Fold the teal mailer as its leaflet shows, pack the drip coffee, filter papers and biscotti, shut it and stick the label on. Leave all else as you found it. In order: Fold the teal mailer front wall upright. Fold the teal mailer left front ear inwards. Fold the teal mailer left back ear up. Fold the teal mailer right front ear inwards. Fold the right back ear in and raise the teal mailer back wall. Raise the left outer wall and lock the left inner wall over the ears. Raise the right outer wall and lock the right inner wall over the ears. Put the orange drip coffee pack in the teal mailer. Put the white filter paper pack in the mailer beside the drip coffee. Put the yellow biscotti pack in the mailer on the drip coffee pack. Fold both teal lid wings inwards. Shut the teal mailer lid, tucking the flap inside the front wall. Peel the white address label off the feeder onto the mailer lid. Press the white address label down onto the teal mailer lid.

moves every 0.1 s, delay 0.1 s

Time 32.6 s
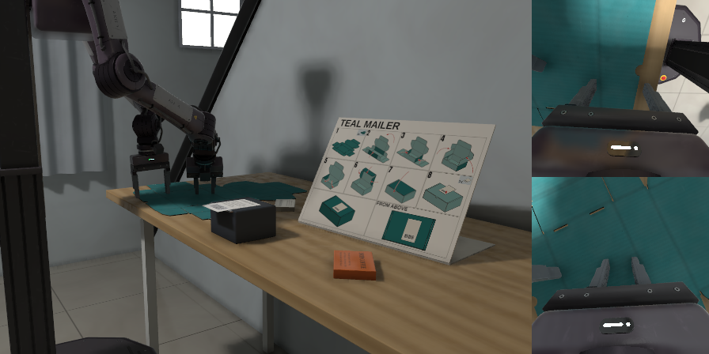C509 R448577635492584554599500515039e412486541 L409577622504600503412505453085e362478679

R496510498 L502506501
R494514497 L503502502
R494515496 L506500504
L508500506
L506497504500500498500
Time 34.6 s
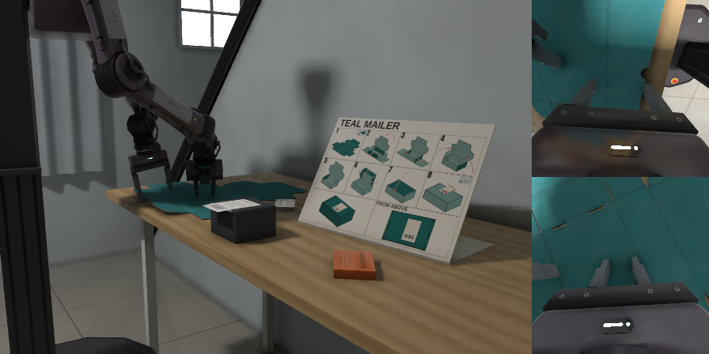C509 R448577635492583556599499515039e412486542 L411571623522597512415525454087e362475683

L510476506508500484500
L512476508508499484500
L511479510507499486500
L514481513506500489500
L517486518504500494500
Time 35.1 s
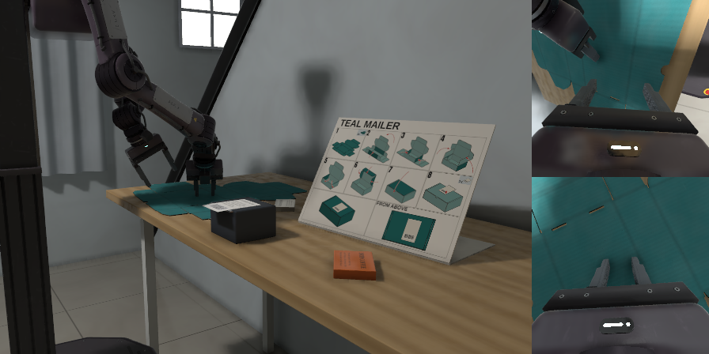C509 R448577635492583556599499515039e412486542 L418560628544587524424550458085e373466689

L520492522501500499500
L523501524497500504500e487498511
L523509524495500509500e482505505
L521516524494500512500e485509498
L517520522493500514500
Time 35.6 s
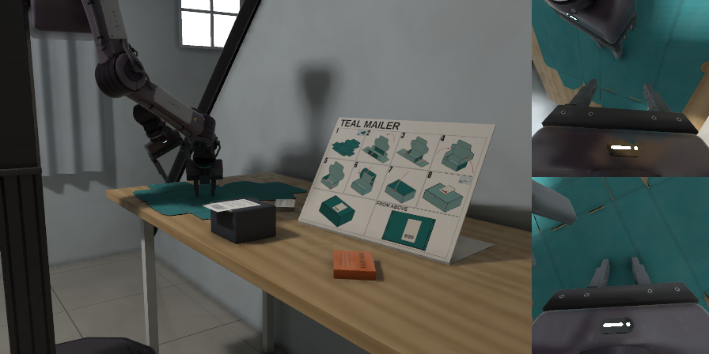C509 R448577635492583556599499515039e412486542 L431563642532593518418537456085e368467693

L513522516493500513500
L510521510493500511500
L506518506495500508500
L504514503497500506500
L502509501498500503500
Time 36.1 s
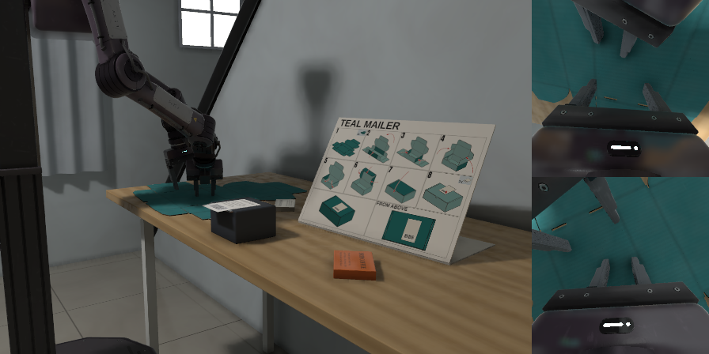C509 R448577635492583556599499515039e412486542 L435573646517598509414519453085e371470686

L501504501499500501500
hold
hold
hold
L493487499497500505500
L484475497495500510500
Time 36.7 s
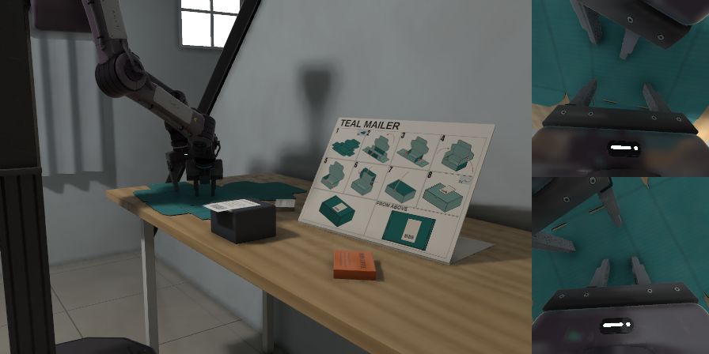C509 R448577635492583556599499515039e412486542 L435573646514599508413516453085e371470686

L474478491496500507500
L465489483
L458498478e481504506
L456501477
L460499478
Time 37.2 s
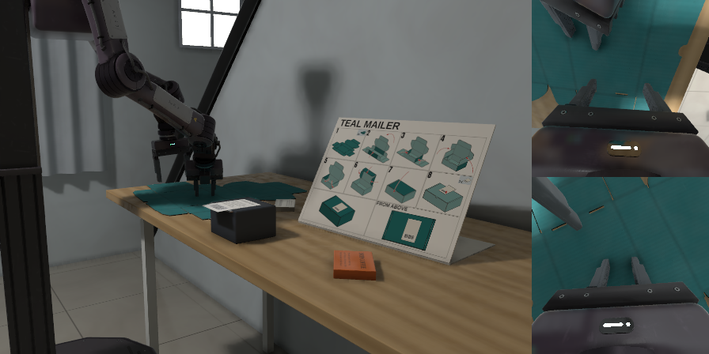C509 R448577635492583556599499515039e412486542 L415566636507600503412508452085e362472689

L464493483500500500490
L468478497
L468466510499500499472
L460477518499500498500
L453496522498500498465
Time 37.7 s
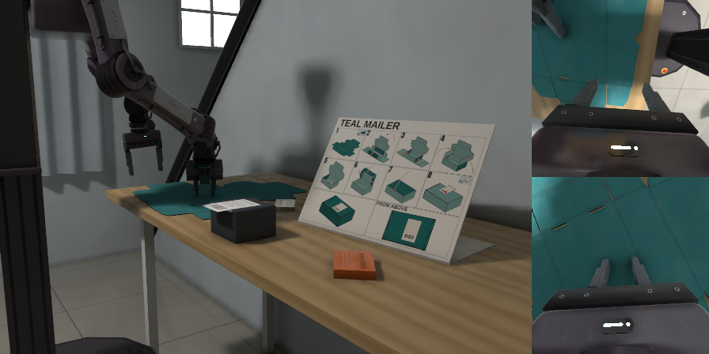C509 R448577635492583556599499515039e412486542 L395555636509600503413509452061e347468698

L455515525498501498500
L464529526498501497500
L479543519499500498500e494493506
L492549510e508510493
L500532503
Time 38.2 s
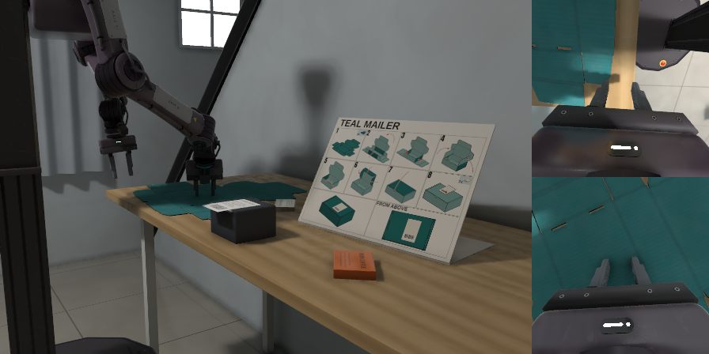C509 R448577635492583555599499515039e412486542 L379573647512599500413510453041e338461705

hold
hold
L500500500
L502498499500500500505
L509483493
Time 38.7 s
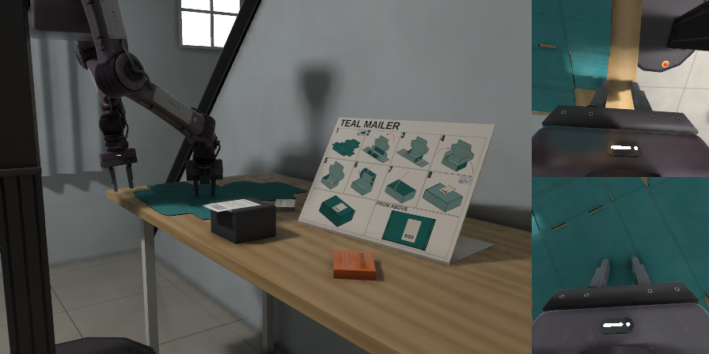C509 R448577635492583556599499515039e412486542 L379575647512599500413510453041e339461704

L518471485500500501518
L528478478501500502500
L535493471501500503531
L539501469501500503500
L539503468501500503519
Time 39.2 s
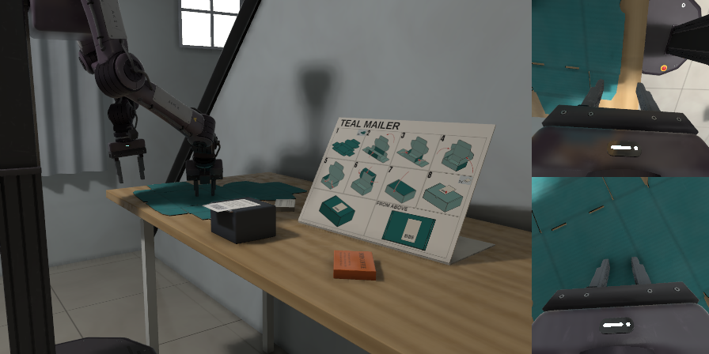C509 R448577635492583556599499515039e412486542 L393567635509600501412508453072e348470695

L538503469501499503500e534522462
L535503470501499503500
L522502482
hold
L499500501
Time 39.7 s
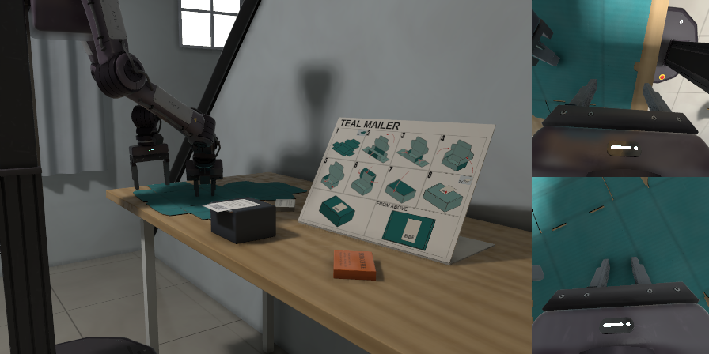C509 R448577635492582556599499515039e412486542 L409569622504600503412505452085e360478680

hold
hold
hold
L500509500
L500517500
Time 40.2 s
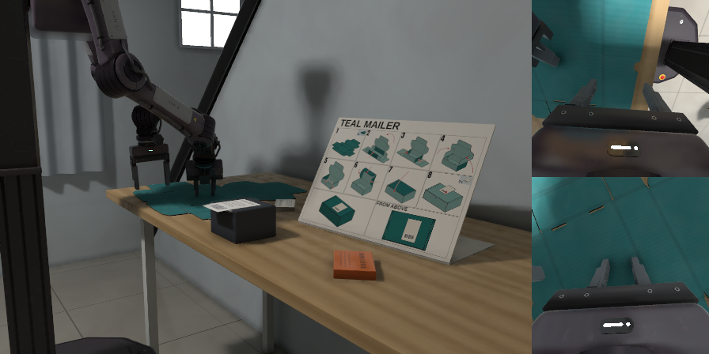C509 R448577635492583556599499515039e412486542 L409569622505600503412505452085e361478680

L499517501
L499514501
L501512501
L502510501
L503507502
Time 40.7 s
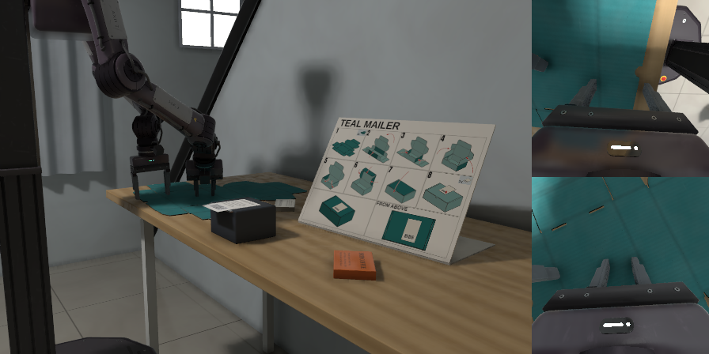C509 R448577635492583556599499515039e412486542 L409577622505600503412505452085e362478679

L503503503
L506501505
L509500506
L507498505501500497500
L505495504503500495500
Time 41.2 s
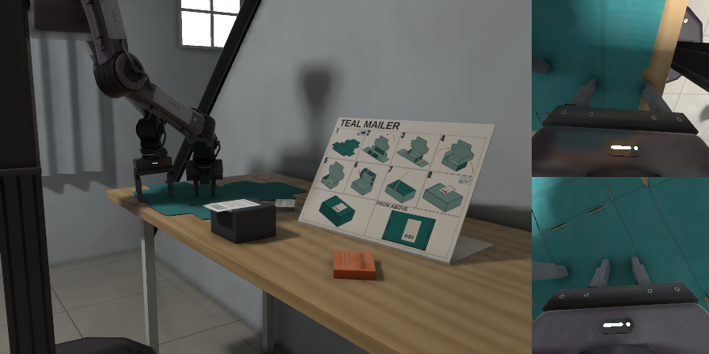C509 R448577635492583556599499515039e412486542 L411578623505600502412505453086e363478679

L505490504504500492500
L505488504505500490500
L503495503502499496500
L500504501499499503500
L498509500497500506500
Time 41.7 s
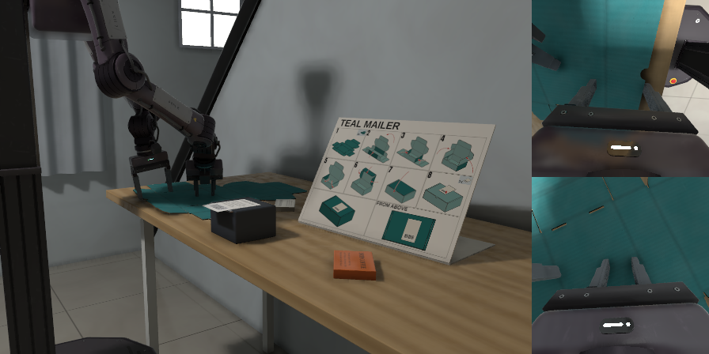C509 R448577635492583556599499515039e412486542 L411576623512599506413513453086e362477680

L497509499497500506500
L500506501
L505501503
L506498504501500497500
L505494504503500494500
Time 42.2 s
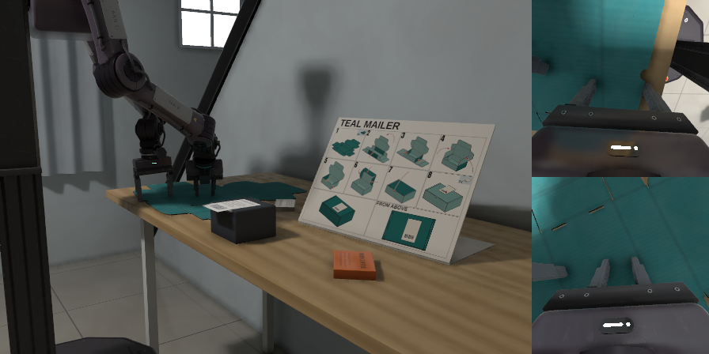C509 R448577635492583556599499515039e412486542 L411578623505600503412505453086e363478679

L506489504504499491500
L506485504506499489500
L507481504507499487500
L508478505508499485500
L510476506508499484500
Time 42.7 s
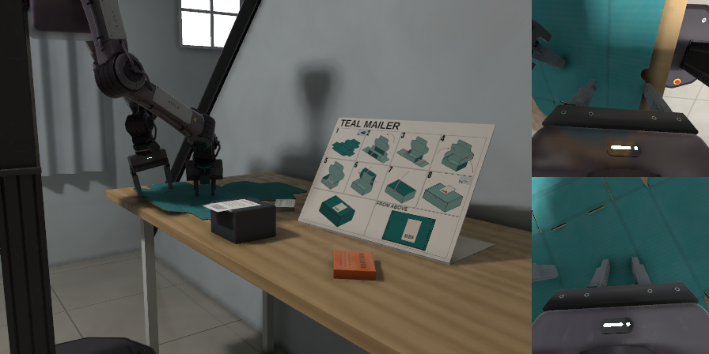C509 R448577635492583556599499515039e412486542 L412571623522597512415525455087e363474685

L513475508509499484500
L517477512508499485500
L521480517506499487500
L523486522
L524492526
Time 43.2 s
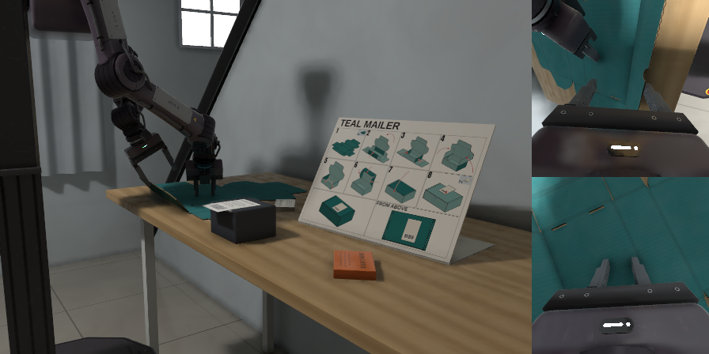C509 R448577635492583556599499515039e412486542 L420559629544586523424550459086e373466690

L525500528499500503500e491496510
L526508529497500508500e485503505
L523516528495500512500e487508499
L519521526494500513500
L516523520494500512500
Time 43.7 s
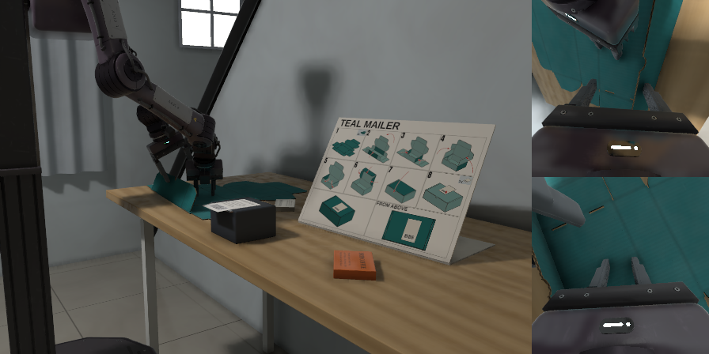C509 R448577635492583556599499515039e412486542 L432565641530594516417534455085e368468691

L511523515495500511500
L508522513497500508500
L507523513499499505500
L505521512500499501500
L504519512502499498500
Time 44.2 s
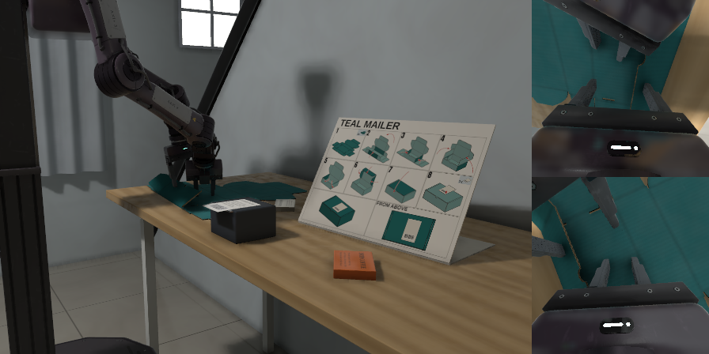C509 R448577635493582556599499514039e412486542 L435570643513599506413514453086e372470685

hold
L503516511
hold
hold
hold
